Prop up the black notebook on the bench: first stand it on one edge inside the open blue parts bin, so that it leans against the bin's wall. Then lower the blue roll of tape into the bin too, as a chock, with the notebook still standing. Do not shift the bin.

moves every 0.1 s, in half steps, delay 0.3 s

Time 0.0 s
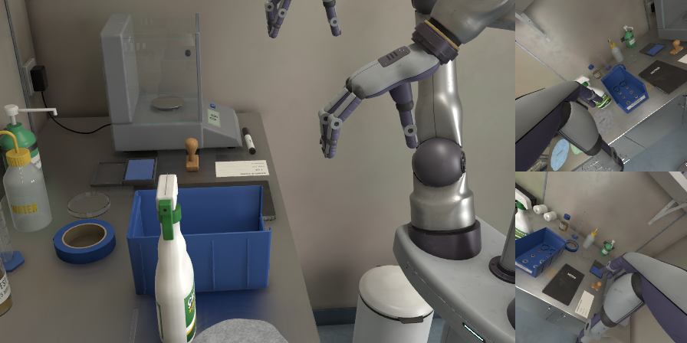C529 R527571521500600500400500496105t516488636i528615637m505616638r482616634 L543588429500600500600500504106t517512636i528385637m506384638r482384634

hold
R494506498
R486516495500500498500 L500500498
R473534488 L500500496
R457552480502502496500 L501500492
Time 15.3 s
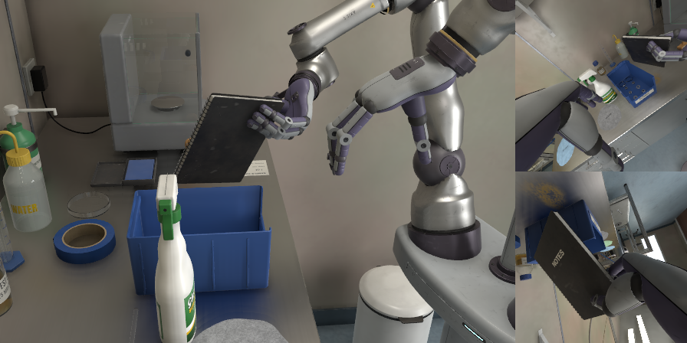C529 R500595474419471448532553421006t520541636i524565639m506561637r488557633 L544588417501600500600499504106t517512636i528385637m505384638r482384634

R473460460470524475500
R475470462470520473500
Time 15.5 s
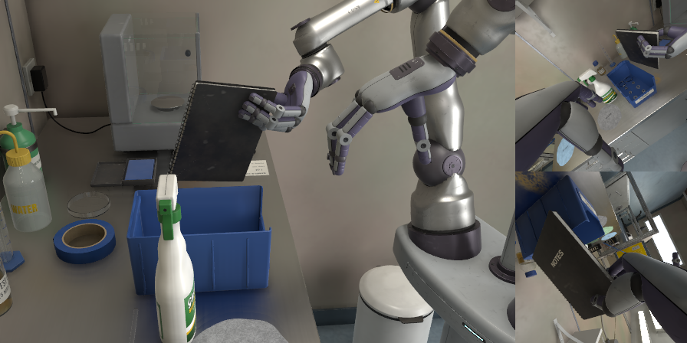C529 R496589470412474460528541413006t520541636i524565639m506561637r488558633 L544588417500600500600500504106t517512636i528385637m505384638r482384634

R475476466472518472500i498471487r501493497
R478482472476516474500
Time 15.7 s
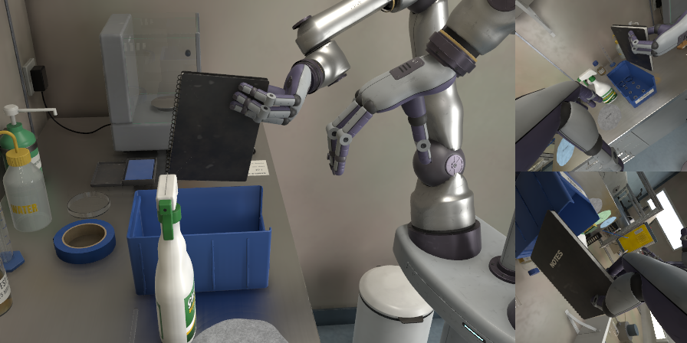C529 R493585466407479471522528407006t519540636i524564639m506561637r488558634 L544588417500600500600500504106t517512636i528385637m506384638r482384634

R484488477480512478500
R491494485485508487500t495537481
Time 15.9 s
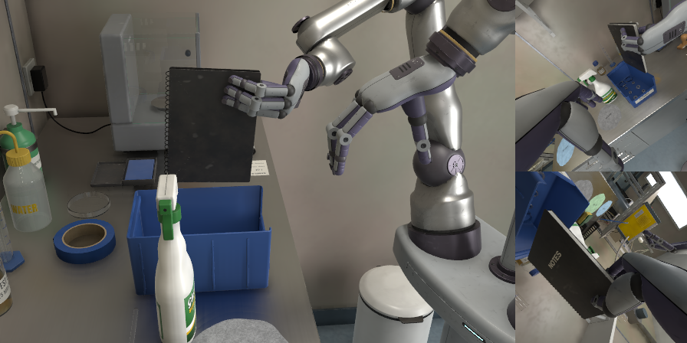C529 R490582463403487481517515403006t519540636i524564639m505561637r488558634 L544588417500600500600500504106t517512636i528385637m506384638r482384634

R495496492491506491500
R498498496
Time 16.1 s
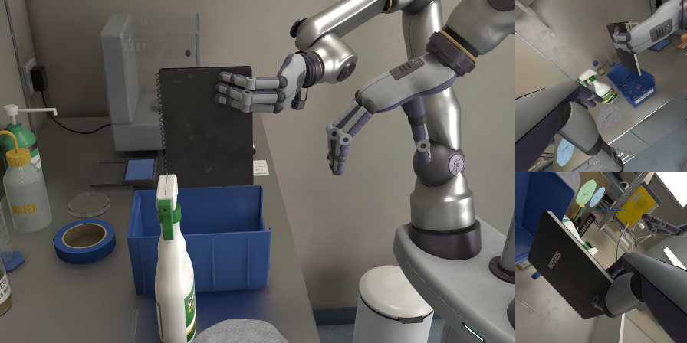C529 R488581460401495487512505401006t519540636i523563639m506561637r488558634 L544588417500600500600500504106t517512636i528385637m506384638r482384634

R498498498498500500500
Rr501492496
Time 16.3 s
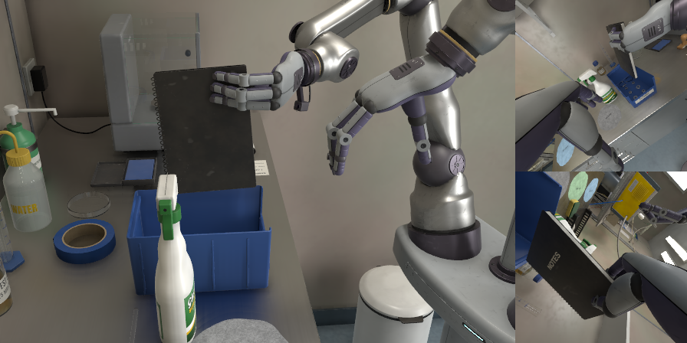C529 R487581459400500490510500400006t518540637i523563639m505561637r488558634 L544588417500600500600500504106t517512636i528385637m505384638r482384634

hold
R500500500
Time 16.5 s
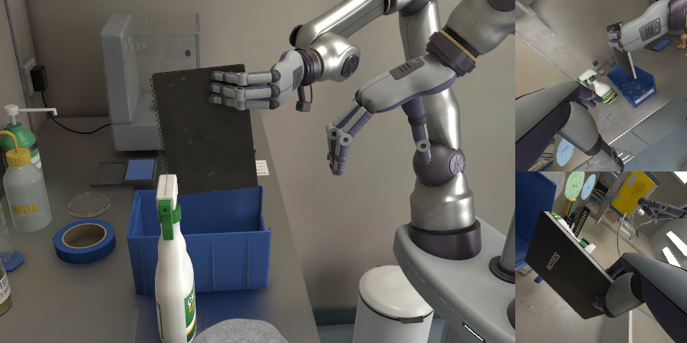C529 R487581458400501491509498400006t518539637i523563639m505561637r488559634 L544588417500600500600500504106t517512636i528385637m506384638r482384634

R502508502502498504500
R506520504505496506500
